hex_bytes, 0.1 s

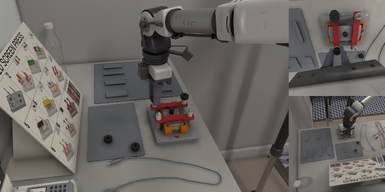R 29 437 620, 0 100 0, 33 0 -95, 21. Base. Camera 1268, 0 57 82, 100 0 0

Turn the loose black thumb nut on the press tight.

8018018008157F47FBB57800800800
